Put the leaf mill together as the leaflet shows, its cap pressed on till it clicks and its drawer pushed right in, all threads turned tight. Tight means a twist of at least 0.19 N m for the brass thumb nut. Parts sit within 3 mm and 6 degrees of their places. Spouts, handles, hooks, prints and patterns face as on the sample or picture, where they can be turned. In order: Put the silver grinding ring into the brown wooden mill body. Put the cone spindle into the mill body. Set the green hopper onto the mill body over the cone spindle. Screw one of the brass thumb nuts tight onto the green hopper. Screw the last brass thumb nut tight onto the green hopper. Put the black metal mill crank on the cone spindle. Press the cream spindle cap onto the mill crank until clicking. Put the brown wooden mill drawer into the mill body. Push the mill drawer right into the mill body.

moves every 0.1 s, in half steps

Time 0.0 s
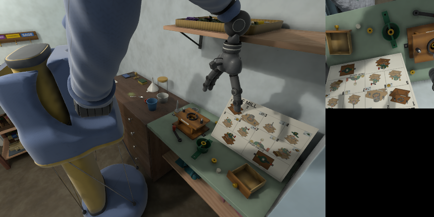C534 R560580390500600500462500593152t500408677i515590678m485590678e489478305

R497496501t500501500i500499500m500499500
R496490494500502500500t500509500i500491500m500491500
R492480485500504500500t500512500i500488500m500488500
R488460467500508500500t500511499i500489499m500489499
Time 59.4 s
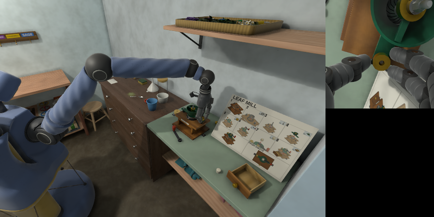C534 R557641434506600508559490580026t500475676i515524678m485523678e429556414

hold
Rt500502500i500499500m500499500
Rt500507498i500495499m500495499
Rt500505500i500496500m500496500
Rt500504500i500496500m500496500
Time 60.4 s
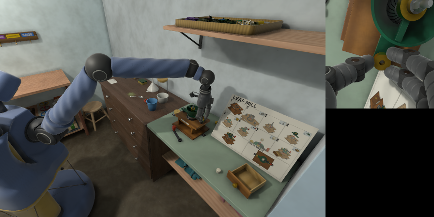C534 R557641434506600508559490580015t500481676i515519677m485518678e429556414

R498494499500502500500t500521491i500483494m500484494
R498494499500516500500m500483494
R496494499500532500500t500521490i500483493m500483493
R496496499500544500500t500524488i500481492m500481492
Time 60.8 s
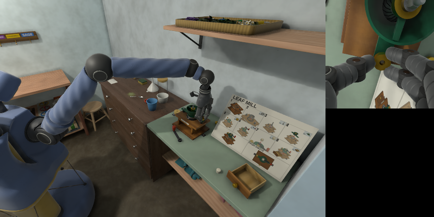C534 R557641434507600507568491573012t500483675i515518677m485517678e429556413

R496496499500552500500t500527486i500478491m500478490
R496494499500556500500t500528485i500478490m500477489
R496494499500558500500
R496494499500556500500
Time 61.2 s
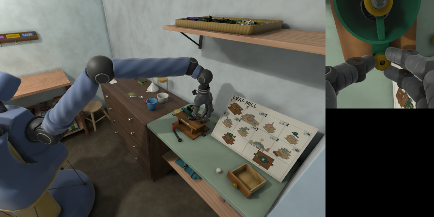C534 R557642434509600504590491542012t500483675i515517677m485517677e431558412

R498494499500556500500m500476489
R499494497500552500500e517518512
R497494497500544500500
R497494495500528500500
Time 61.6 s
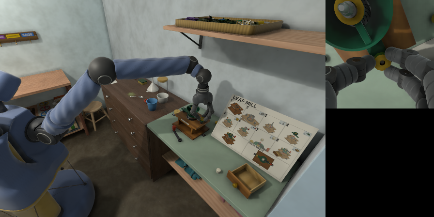C534 R557641435509600502599491512012t500483675i515517677m485518678e433559412

hold
hold
Rt500522490i500484494m500481493
Rt500508497i500494498m500493498
Rt500499500i500501500m500501500
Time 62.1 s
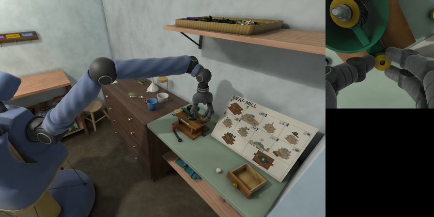C534 R557641435509600501599491505014t500482676i515517677m485519678e433559412

Rt500498500i500502500m500502500
Rt500497500i500503500m500502500
Rt500496500i500504500m500503500
Rt500495500i500507500m500504499
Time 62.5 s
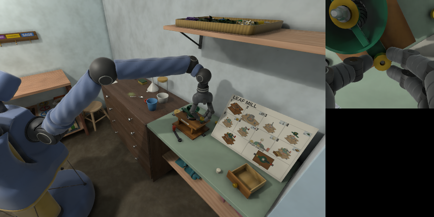C534 R556641435509600501599491504020t500478676i515519677m485522678e433560412

Rt500496501i500508501
Rt500497501i500509501m500502500
Ri500509502
R498494499i500503500
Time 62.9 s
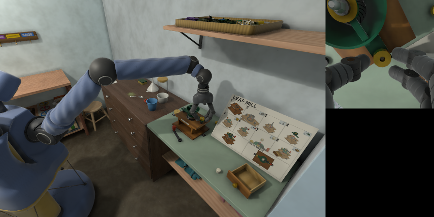C534 R557641433509600501600491503030t500474677i515528678m485525678e433560412

R499480504500498500500i500499500
R502464507500494500500t500497500i500499500m500503500
R520462517498480499500
R541468530498466499500i500501500m500502500
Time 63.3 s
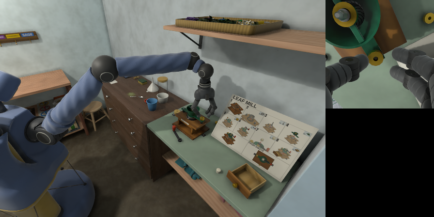C534 R559635436509600501599491510032t500472677i515527678m485527678e433559419

R559488540496458501500
R565506546496452501500
R564530548496452501500
R561546547498456499500
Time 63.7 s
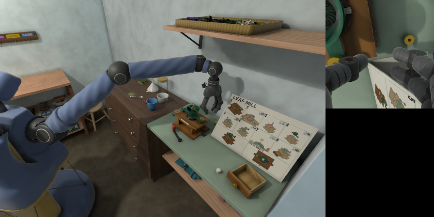C534 R574638447507600500589494546034t500471677i515528678m485527678e443571438

R558560542501464498500
R558566536501474498500
R557570527501486498500
R555574520
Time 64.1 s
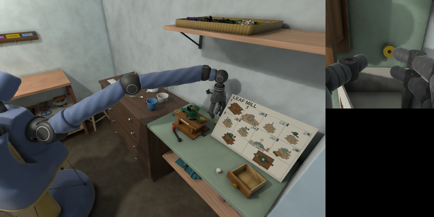C534 R586653455507600500580495560034t500471677i515528678m485527678e454590445

R539566510
R518552504
R502526501
hold
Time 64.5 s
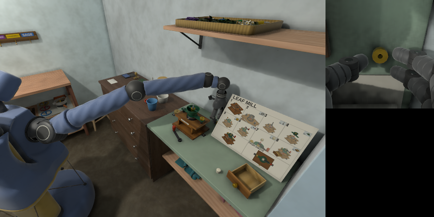C534 R591662457507600501580494560034t500471677i515528678m485527678e459601446

hold
R496500499
hold
hold
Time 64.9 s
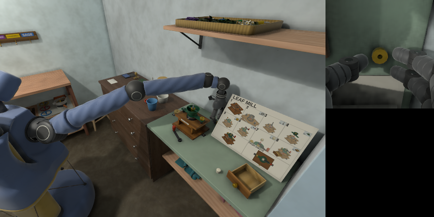C534 R591663457508600501580493560034t500471677i515528678m485527678e459601445

R494496500
hold
R494496500
hold
hold
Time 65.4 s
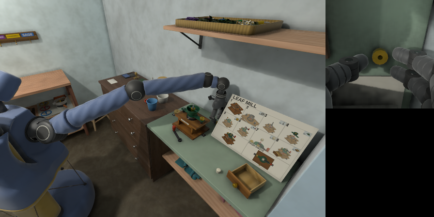C534 R591663457508600501580493560034t500471677i515528678m485527678e458600445

R494502498t500502500i500498500m500498500
R494506498500498500500
R494512498t500508498i500494499m500494499
R494518498t500503499i500498499m500498499
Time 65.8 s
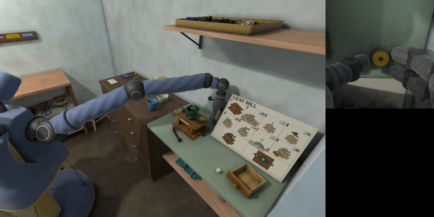C534 R590665457507600501579494560028t500474676i515525678m485525678e458600445

R496516499t500499500i500499500m500500501
R496510499i500501501m500502501
hold
Rt500498501
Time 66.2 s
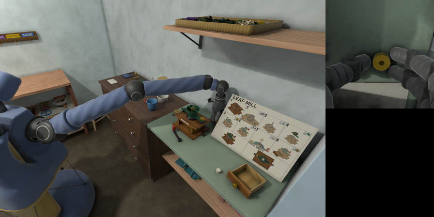C534 R590667457507600501579494560028t500475676i515525678m485525678e458600445

Rt500502501i500496500m500495500
Rt500503501i500495500m500494500
Rt500504501i500494500m500494500
Rt500505500i500495500m500494500
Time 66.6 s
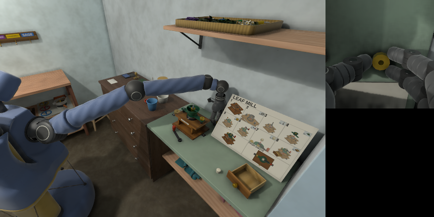C534 R590667457507600501579494560020t500477677i515520678m485520679e458600445

Rt500505500i500494500m500494500
Rt500501500i500498500m500499500
Rt500512495i500491496m500491496
Rt500524489i500483492m500482492
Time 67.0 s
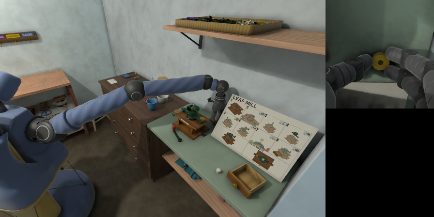C534 R590667457507600501579494560017t500478677i515518678m485518679e459600445

Rt500533483i500476489m500475488
Rt500531484
hold
Rt500529486
Rm500475489
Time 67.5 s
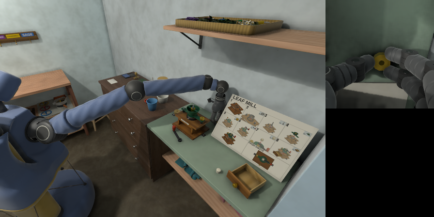C534 R590668457507600501579494560013t500481675i515516677m485517678e458600445

R496494499
R494478500
R486456504
R464436522
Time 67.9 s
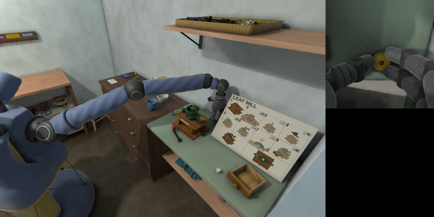C534 R590664457507600501579494560013t500481675i515516677m485517678e458598445

R442428538
R430424547e455422509
R428428546e453426508
R426430546500500500500e455436509
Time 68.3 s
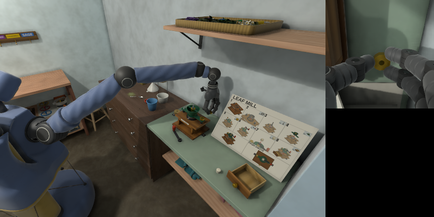C534 R577649466508600501579493560013t500481675i515516677m485517678e446578446

R425434543
R416446532
R408458519
R399470501502500501500
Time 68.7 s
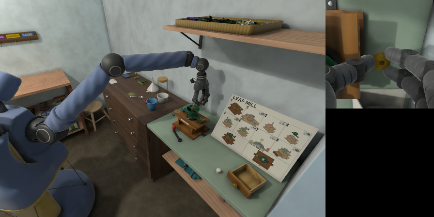C534 R560638473509600501579492560013t500481675i515516677m485517678e433561441

R396478483
R397482469
R402488464e449454425
R430500471499500502500e473478441
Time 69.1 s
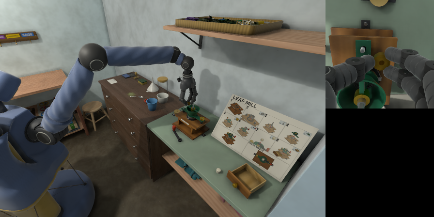C534 R538635468510600502579491560013t500481675i515516677m485517678e419546422

R460510481e503504459
R483512493e516514482
hold
hold
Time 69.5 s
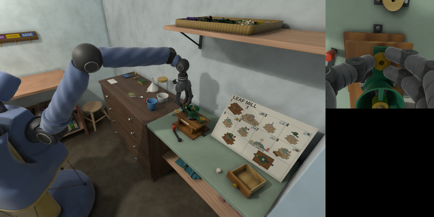C534 R533638465509600502580492560013t500481675i515516677m485517678e418546415

hold
hold
R499496497
R501496496
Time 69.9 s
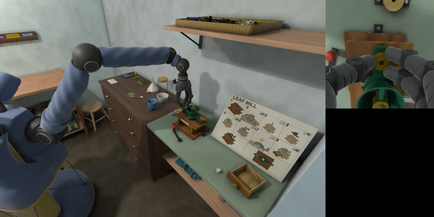C534 R533637465509600502580492560013t500481675i515516677m485517678e418546415

hold
hold
hold
R498502499501500498500
R498506499501500496500e517518480
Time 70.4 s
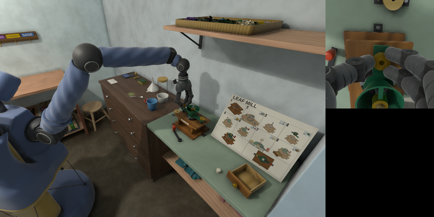C534 R533637465509600502580492560013t500481675i515516677m485517678e419546415

R498510499501500496500e523522476
R498510499e524522485
R498506499e521520492
R496504499e521518494
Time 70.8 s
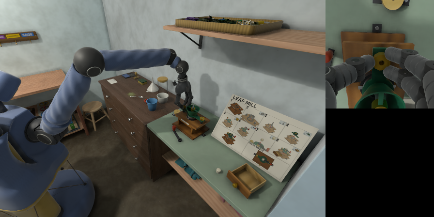C534 R533640465511599502579490560013t500481675i515516677m485516678e421549410

Re517514499
hold
hold
Rt500515494i500488495m500487495
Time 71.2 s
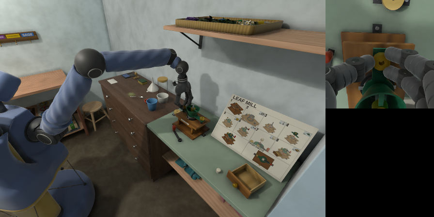C534 R533640465511599502579490560013t500481675i515516677m485517678e422550409

Rt500501500i500499500m500499500
Rt500499500i500501500m500501500
Rt500498500i500502500m500502500
Rt500497500i500503500m500503500
hold
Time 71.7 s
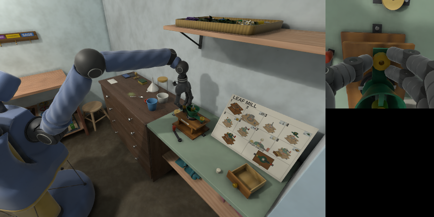C534 R533640465511599502579490560019t500478676i515519678m485519678e422550409

Ri500502500m500502500
Rt500501500
R508496496501500503500
R526496492503500509500
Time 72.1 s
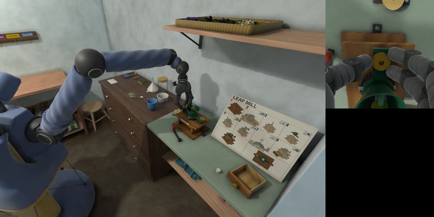C534 R534641465510599502579490560021t500477676i515521678m485521678e423550410

R526498498503500511500
R506500513t500502499
R488500525t500506498
R483500534t500509497
